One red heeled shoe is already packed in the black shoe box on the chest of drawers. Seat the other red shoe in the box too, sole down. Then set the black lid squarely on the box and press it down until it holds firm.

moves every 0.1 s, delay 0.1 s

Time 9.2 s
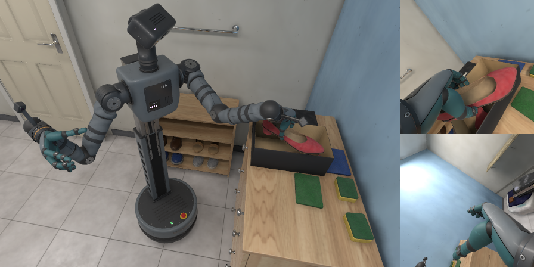C543 R411631378599488496497507400096t515488623i521606624m504606625r487607622l472604602e381697427 L586664432521597508443519420057t515490625i520417625m504420625r487423621l473423609e521658450

L513501534500483500500e510491504
L512501531501484500500e510490505
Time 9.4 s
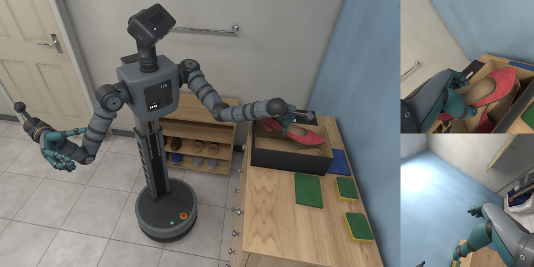C543 R411631378599488496497507400096t515488623i521606624m504606625r487607622l472604602e381697427 L589665440520597511454519413057t515490625i520417625m504420625r487423621l473423609e523657450

L510500526501487500500t501468493e509489504
L506500518500491500500
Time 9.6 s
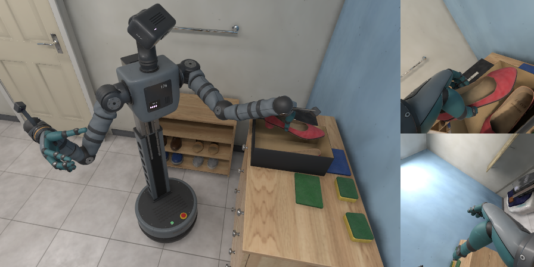C543 R411631378599488496497507400096t515488623i521606624m504606625r487607622l472604602e381697427 L592665446518597513464519409057t515490625i520417625m504420625r487423621l473423609e525655451

L503500511500495499500
L501500506
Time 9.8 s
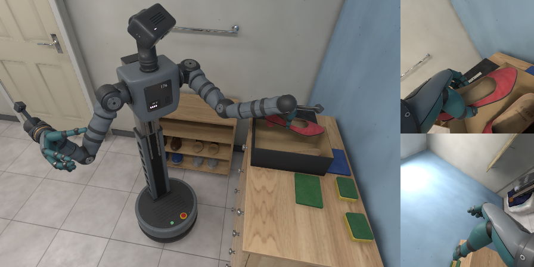C543 R411631378599488496497507400096t515488623i521606624m504606625r487607622l472604602e381697427 L593665449517597514470519407057t515490624i520417625m504420625r487423621l473423609e527653452

L500499503500499500500
hold
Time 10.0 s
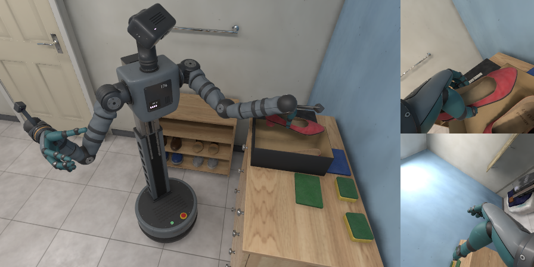C543 R411631378599488496497507400096t515488623i521606624m504606625r487607622l472604602e381697427 L593665450518597515471520406057t515490624i520417625m504420625r487423621l473423609e527654452

L499499502
hold
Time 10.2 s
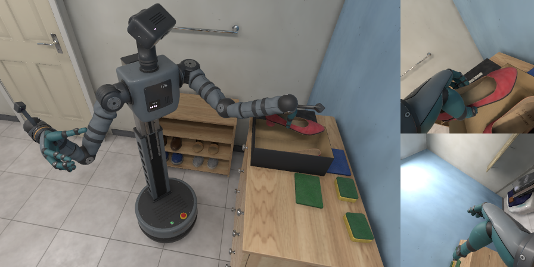C543 R411631378599488496497507400096t515488623i521606624m504606625r487607622l472604602e381697427 L594665450517597515471519406057t515490624i520417625m504420625r487423621l473423609e527653453

L498500502
L495504506500498500500e496503497
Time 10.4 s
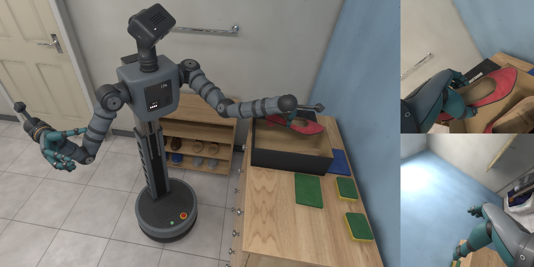C543 R411631378599488496497507400096t515488623i521606624m504606625r487607622l472604602e381697427 L593665450517597515471519406057t515490624i520417625m504420625r487423621l473423609e527653453

L492510511499495500500e493508496
L493521510499495500500e495516500
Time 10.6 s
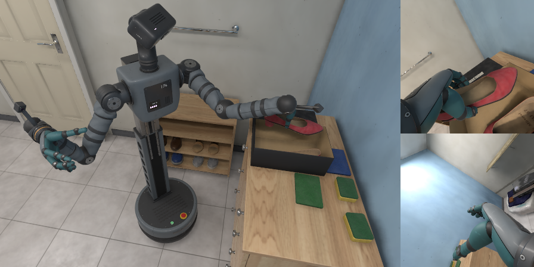C543 R411631378599488496497507400096t515488623i521606624m504606625r487607622l472604602e381697427 L592667451517597515473519406057t515490624i520417625m504420625r487423621l473423609e526654452

L496533507500496500500e497523505
L498540504e497527508
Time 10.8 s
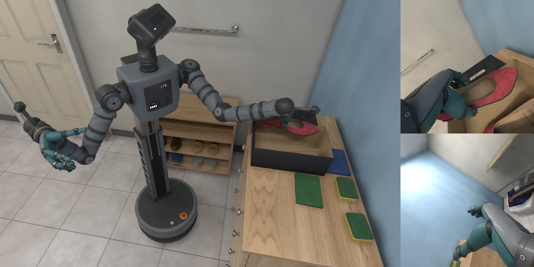C543 R411631378599488496497506400096t515488623i521606624m504606625r487607622l472604602e381697427 L591672453516598515477519405057t515490624i520417625m504420625r487423621l473423609e525658452

L499542502e499528512
L500540502e500523511
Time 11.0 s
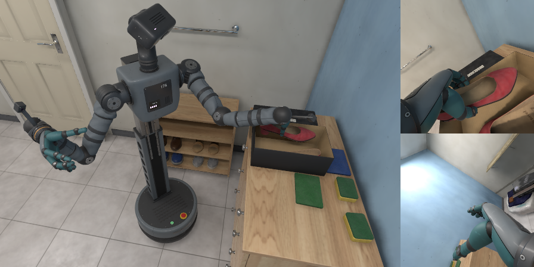C543 R411631378599488496497507400096t515488623i521606624m504606625r487607622l472604602e381697427 L591682453516598515478519404057t515490624i520417625m504420625r487423621l473423609e524664454

L500537502e498518509
L499529501
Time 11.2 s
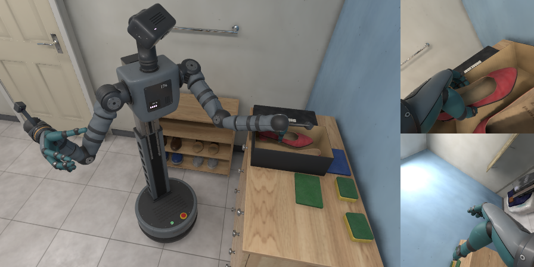C543 R411631378599488496497507400096t515488623i521606624m504606625r487607622l472604602e381697427 L591691453516597515478519404057t515490624i520417625m504420625r487423621l473423609e524670456

L499521501
L499516501
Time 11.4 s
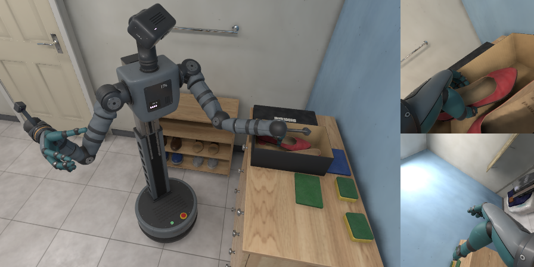C543 R411631378599488496497507400096t515488623i521606624m504606625r487607622l472604602e381697427 L591697453516597515478519404057t515490624i520417625m504420625r487423621l473423609e523673457

L499514502t500474496i500516498m501507499r500503500
L500508502t500490500i500506500m500503500r500501500
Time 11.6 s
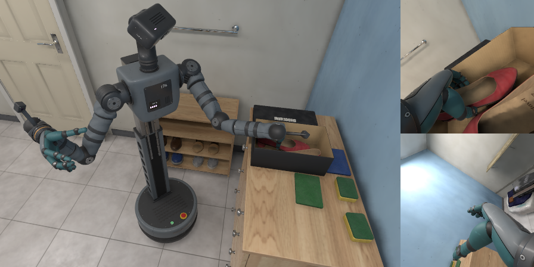C543 R411631378599488496497507400096t515488623i521606624m504606625r487607622l472604602e381697427 L591700453516598515478519404057t515490624i520417625m504420625r487423621l473423609e523675458

Lt500501500i500499500m500499500r500499500
Lt500501500i500499500m500499500r500499500l500498500
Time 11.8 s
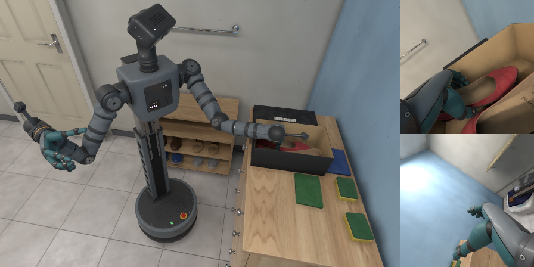C543 R411631378599488496497507400096t515488623i521606624m504606625r487607622l472604602e381697427 L591702453516597515478519404058t514491624i521417625m504419625r487422621l473423609e522676458

Lt500501500i500498500m500498500r500498500l500497500
Lt500501500i500498500m500498500r500497500l500496500
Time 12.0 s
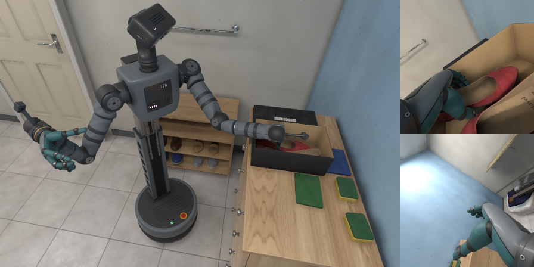C543 R411631378599488496497507400096t515488623i521606624m504606625r487607622l472604602e381697427 L591702453516598515478519404061t514492624i521415625m504418625r487422621l473422609e522676458

Lt500505500i500495500m500495500r500494500l500494500
Lt501503500i500495500m500495500r500492500l500493500
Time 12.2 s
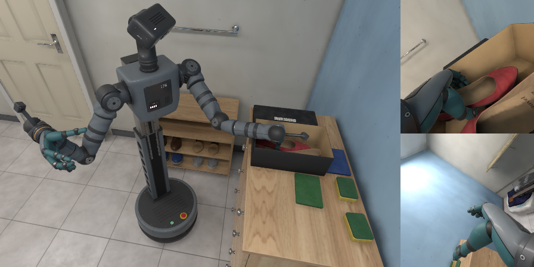C543 R411631378599488496497507400096t515488623i521606624m504606625r487607622l472604602e381697427 L591702453516597515478519404063t514493624i521414625m504417625r487420621l473420609e523675458

Lt501502500i500497500
Li500501500l501497500
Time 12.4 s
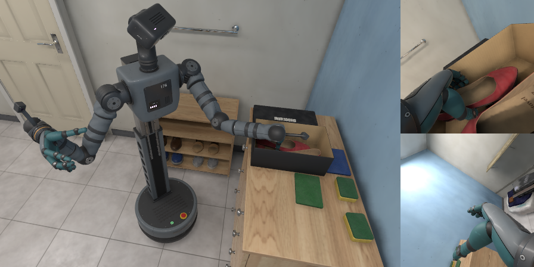C543 R411631378599488496497507400096t515488623i521606624m504606625r487607622l472604602e381697427 L591702453516598515478519404067t514494624i521410625m504414625r487415621l472414609e523675458

Lt501500500i500503500
Lm501498500l500499500
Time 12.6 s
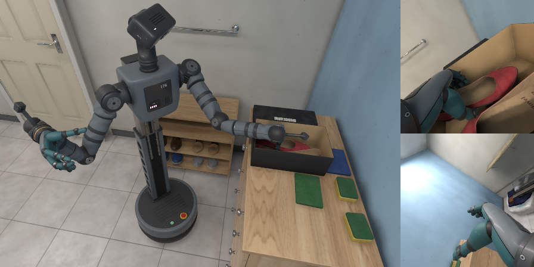C543 R411631378599488496497507400096t515488623i521606624m504606625r487607622l472604602e381697427 L591702453516597515478519404067t515494624i521411625m504413625r487413621l473413609e523675458

Ll499498500
hold
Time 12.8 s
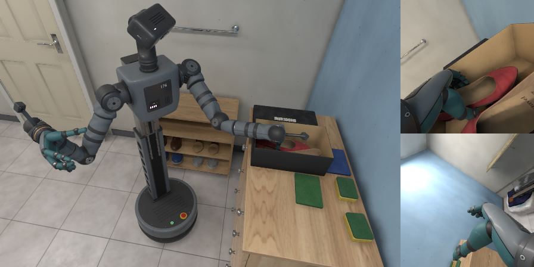C543 R411631378599488496497507400096t515488623i521606624m504606625r487607622l472604602e381697427 L591702453516597515478519404066t515494624i521413625m504413625r487413621l473412609e523675458

hold
R509501504498497501500 L500492502
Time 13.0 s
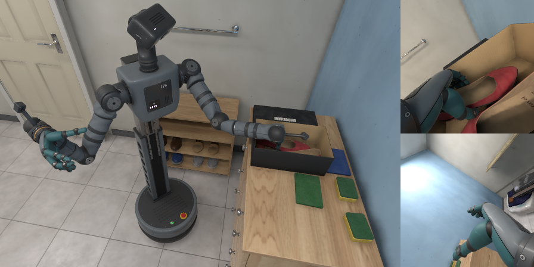C543 R411631378599488496497507400096t515488623i521606624m504606625r487607622l472604602e381697427 L591702453516597515478519404066t515494624i521413625m504412625r487413621l472410609e522675458

R519503506497494503500 L500482502
R530506508495491505500 L500471502
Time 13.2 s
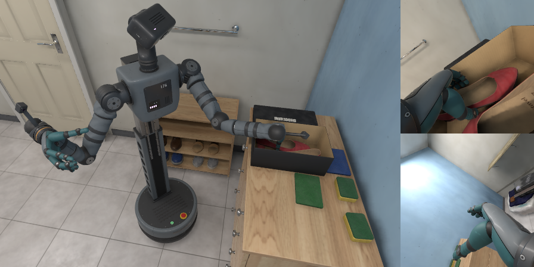C543 R414632378599489499500505400096t515488623i521606624m504606625r487607622l472604602e381697427 L591699453516597515478519404066t515494624i521413625m504412625r487413621l472411609e523675458

R539508510494488505500 L500463502
R544509514492486506500 L500460502m499500500e503478491
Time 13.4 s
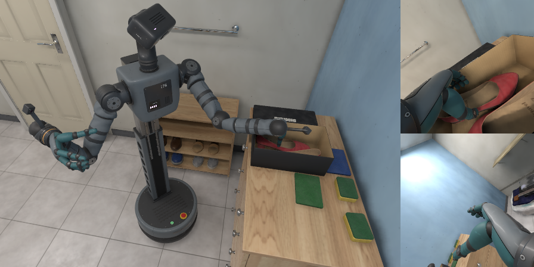C543 R421633380600493507507501400096t515488623i521606624m504606625r487607622l472604602e383698427 L591692453516597515478519404067t515494624i521413625m505412625r487413621l472411609e523673457

R546509517491485506500 L500458502t500503500i500497500m499498500r500496500l500497499e500473488
R546510519491485505500 L501459504499502500500t500509500i500491500m500492500r500491500l500492497e502474490
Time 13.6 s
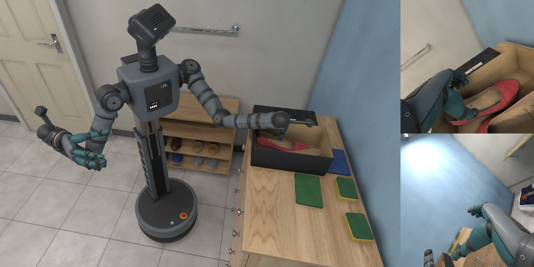C543 R431636383598499519519495402096t515488623i521606624m504606625r487607622l472604602e385699426 L591683453516598515478519404067t515494624i521413625m504412625r487413621l472411609e524668455

R546511520491485505500 L504462507499505501500t500514500i500486500m500487500r500486500l500489495
R547512522491484505500 L510475514499510502500t500515499i500485499m500484500r501487500l501491496
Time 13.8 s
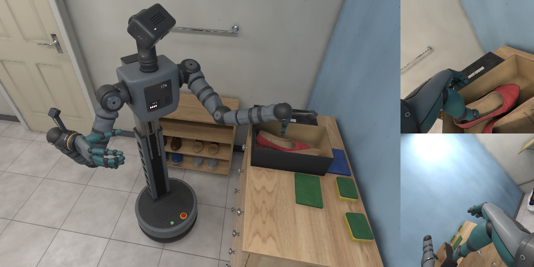C543 R441638388595504530530490405096t515488623i521606624m504606625r487607622l472604602e389700426 L591674454516598514476518405077t515499625i521407626m504407626r487407622l472406607e524663453

R547513522491484505500 L516490520499515503500l500493496
R547516522491485505500 L518499522499517503500t500505499r500494500l499493496
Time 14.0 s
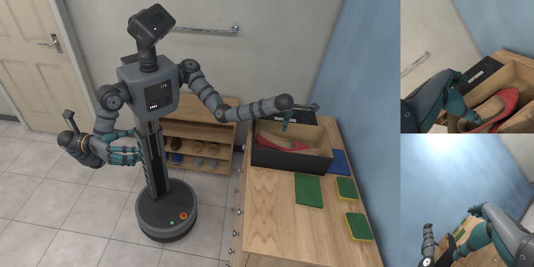C543 R451641393591510541542485411096t515488623i521606624m504606625r487607622l472604602e392701425 L594670457515598512467516407096t515509624i521397625m504397626r487398622l473401605e526661453

R546518523491486504500e520504497 L517502522499517503500i500499500
R544519524490487505500e521504498 L517503523499517503500l499496498
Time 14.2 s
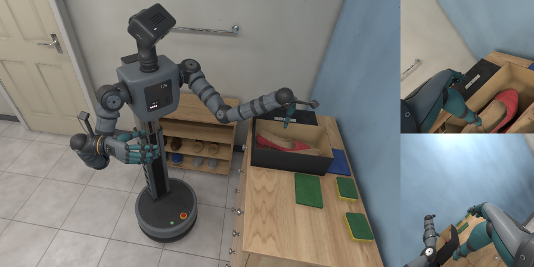C543 R462645398585516551553481417096t515488623i521606624m504606625r487607622l472604602e395701424 L598670461514599509454515412096t515512623i521395624m504394626r488395622l473399604e527663455

R543520526489488505500e519503498 L517505523498518503500
R541522528488489505500e517503500 L517505522498517503500e513510516
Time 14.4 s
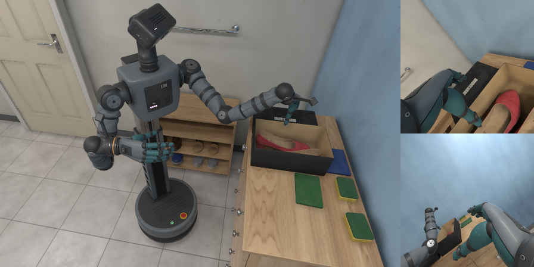C543 R471649403579523557562477425096t515488623i521606624m504606625r487607622l472604602e400702424 L602671466513599506443512419096t515513623i521396625m504394626r487393622l472397603e528665457

R539523530487490505500e517503501 L517506521499517503500
R536524531486490505500e517503503 L517506522499517503500
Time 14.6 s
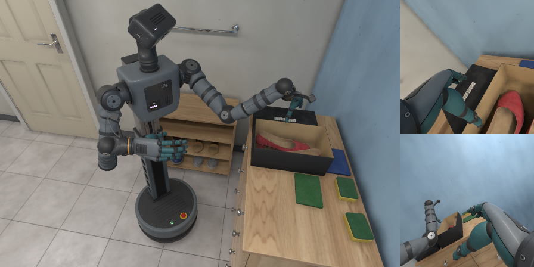C543 R480655409572531561569472433096t515488623i521606624m504606625r487607622l472604602e403703424 L606672470511599503432510427096t515512623i521396625m504394626r487393622l472396602e531668460

R534525533486490504500e517504505 L517507522499518503500
R531524535485491502500e515504507 L516508521499518503500
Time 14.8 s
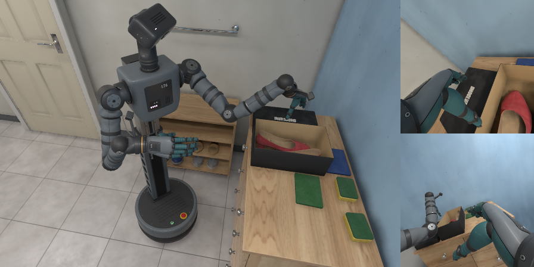C543 R488660416566540563575468442096t515488623i521606624m504606625r487607622l472604602e407704425 L610674475508600501423507437096t515512623i521396625m504394626r487393622l472396602e533669464

R529523536484491501500e514504508 L516510521498517503500
R525521538484491499500e512504509 L516511521498517503500
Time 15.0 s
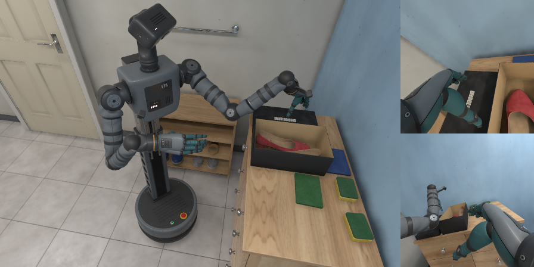C543 R496667426560550563580462454096t515488623i521606624m504606625r487607622l472604602e412705427 L615677481505600498413504451096t515512623i521396625m504394626r487393622l472396602e538669469

R522520540485490498500e505501503 L517511521499517503500
R520518542485490496500e503500501 L516512521499517503500
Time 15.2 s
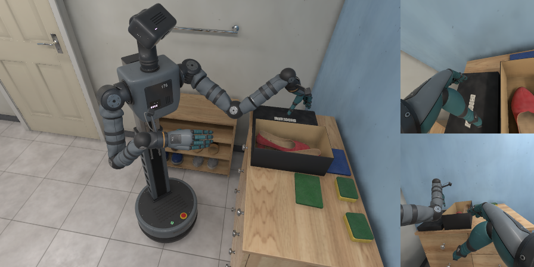C543 R501670433557555561582457463096t515488623i521606624m504606625r487607622l472604602e413706428 L618679484503600497408501460096t515512623i521396625m504394626r487393622l472396602e539669471

R519517542486490495500e502498496 L516513520498517503500
R520518542488490494500e502496490 L516514521498517503500
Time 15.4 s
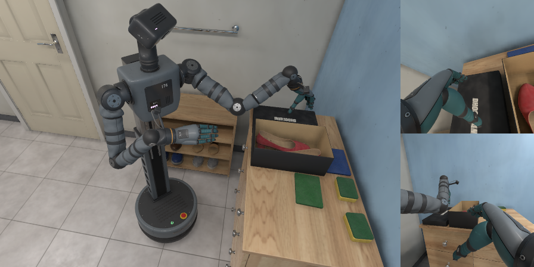C543 R505674442554560559583451475096t515488623i521606624m504606625r487607622l472604602e413706428 L622682488499600496404498472096t515512623i521396625m504394626r487393622l472396602e542669475

R522521542488490493500e504494486 L516515521498517502500
R523524541489491493500e509492485 L516516520499517502500
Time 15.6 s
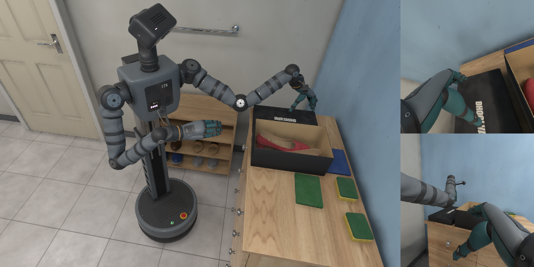C543 R510679452552563558583445486096t515488623i521606624m504606625r487607622l472604602e414705427 L626685493496600495401495485096t515512623i521396625m504394626r487393622l472396602e546667480

R523526540491491493500e514491485 L516516519499516503500
R521527541492490493500e519490485 L513514517499514502500
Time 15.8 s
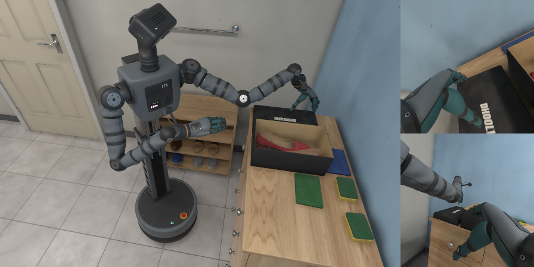C543 R516684461551565557580441497096t515488623i521606624m504606625r487607622l472604602e415704423 L630689497493600495400493498096t515512623i521396625m504394626r487393622l472396602e549665486

R519527542491490492500e524488485 L510512515499512501500
R516527541491489492500e529484484 L508510511499510501500
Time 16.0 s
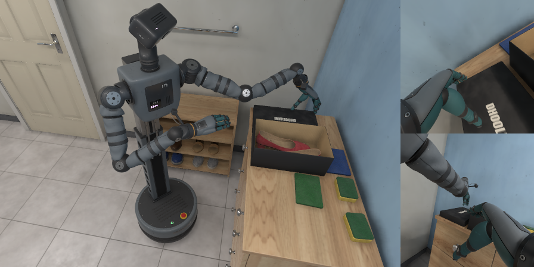C543 R521690470549566557577436507096t515488623i521606624m504606625r487607622l472604602e419702420 L633692501491599495401491509096t515512623i521396625m504394626r487393622l472396602e552662492

R513527540492488492500e534480483 L506507509499507501500
R510528537492488491500e538475483 L502504505
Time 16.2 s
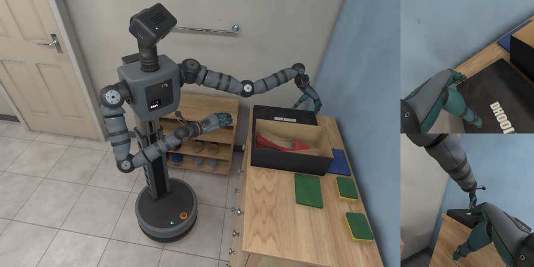C543 R524696479548567556572433518096t515488623i521606624m504606625r487607622l472604602e425698417 L635695503489599495402490516096t515512623i521396625m504394626r487393622l472396602e553660497

R507527533491488491500e540472487 L499501502500501500500
R504524526491489493500e537473493
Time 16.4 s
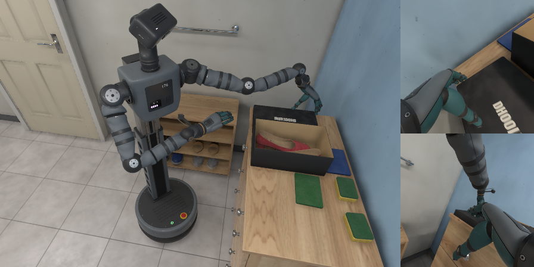C543 R526702488548567557565430529096t515488623i521606624m504606625r487607622l472604602e433694414 L636696504489599495402490517096t515512623i521396625m504394626r487393622l472396602e554658500

R502521521492490494500 L497498500
R500515515495492495500
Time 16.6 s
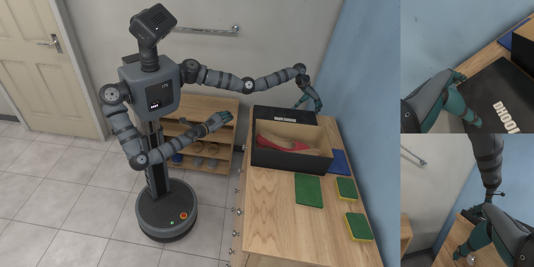C543 R527707493546569556559429539096t515488623i521606624m504606625r487607622l472604602e441688412 L636695504489599495402490518096t515512623i521396625m504394626r487393622l472396602e554657501

R500509509497495497500
R499504505498498499500
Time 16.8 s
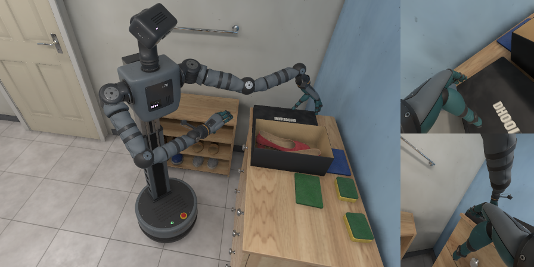C543 R528711496546569556554428544096t515488623i521606624m504606625r487607622l472604602e446685412 L636695504489599495402490518096t515512623i521396625m504394626r487393622l472396602e554657500

hold
hold
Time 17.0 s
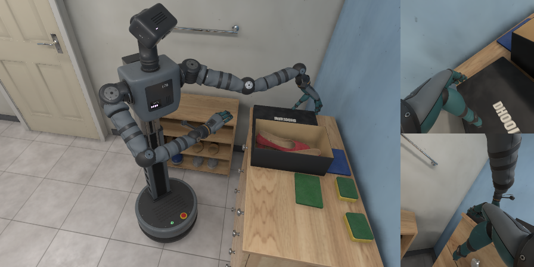C543 R528711496545570556553429546096t515488623i521606624m504606625r487607622l472604602e447684412 L636695504489599495402490518096t515512623i521396625m504394626r487393622l472396602e554657500

hold
hold
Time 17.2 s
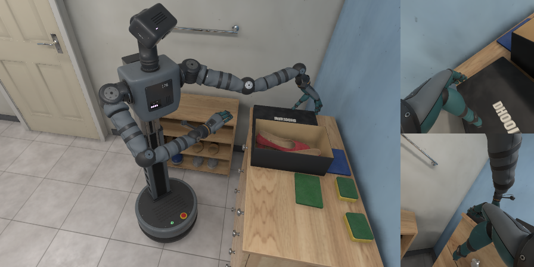C543 R528711496545570556553429546096t515488623i521606624m504606625r487607622l472604602e447684413 L636695504489599495402490518096t515512623i521396625m504394626r487393622l472396602e554657500

hold
L496499500
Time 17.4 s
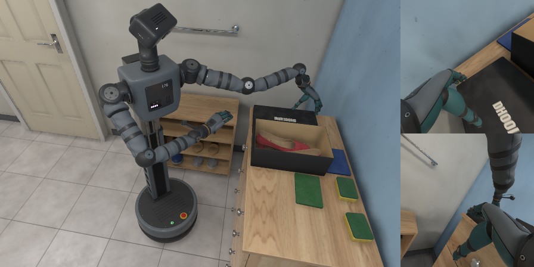C543 R528711496545570556553429546096t515488623i521606624m504606625r487607622l472604602e447684413 L636695504489599495402490518096t515512623i521396625m504394626r487393622l472396602e554657500

R497499500 L495499499
L495499499
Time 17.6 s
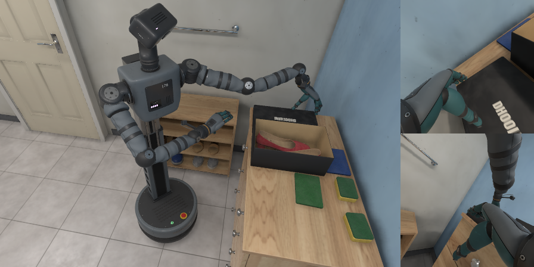C543 R528711496545570556553429546096t515488623i521606624m504606625r487607622l472604602e447684413 L635695504489599495402490518096t515512623i521396625m504394626r487393622l472396602e554658500

hold
hold
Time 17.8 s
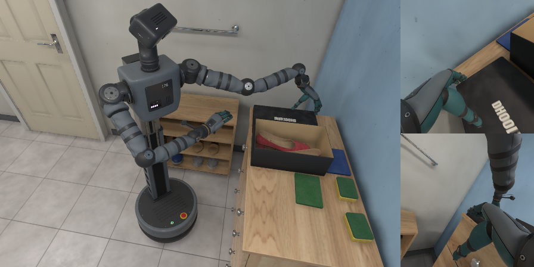C543 R527711496545570556553429546096t515488623i521606624m504606625r487607622l472604602e447684412 L635695504489599495402490518096t515512623i521396625m504394626r487393622l472396602e554658499

L497499500
Lt500502499i500495498m500499499
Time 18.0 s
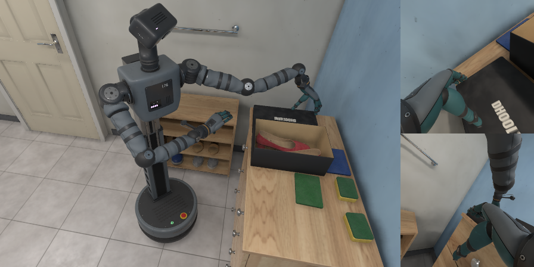C543 R528711496545570556553429546096t515488623i521606624m504606625r487607622l472604602e447684412 L635695504489599495402490518096t515512623i521396625m504394626r487393622l472396602e554659499

Lt500510496i500488495m500493496r500496498l500498499
Lt499517490i500481489m500488492r501492495l500493495
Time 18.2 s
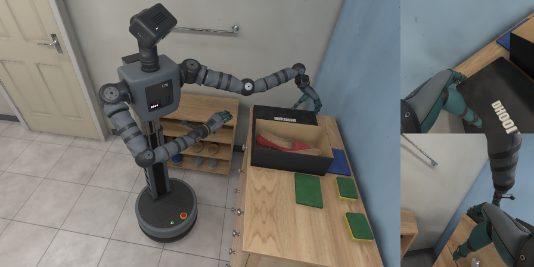C543 R528711496545570556553429546096t515488623i521606624m504606625r487607622l472604602e447684412 L635695504489599495402490518096t515514622i521395624m504393625r487393622l472396602e554659499

Lt501520486i500481486m500480486r500482488l499487490
Lt502515487i500484486m500486489r500481486l499485487
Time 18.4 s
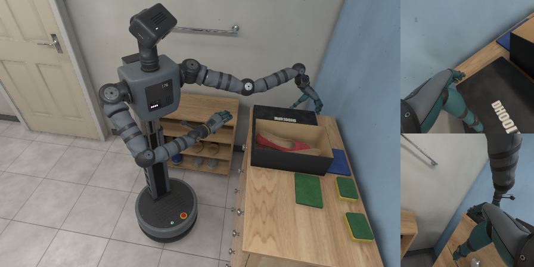C543 R528711496545570556553429546096t515488623i521606624m504606625r487607622l472604602e447684412 L635695504489599495402490518096t515525617i521383619m504385620r488388619l472392600e554659499

Lt500508492m500490492l498485486
Lt498503496m500494495r500492493
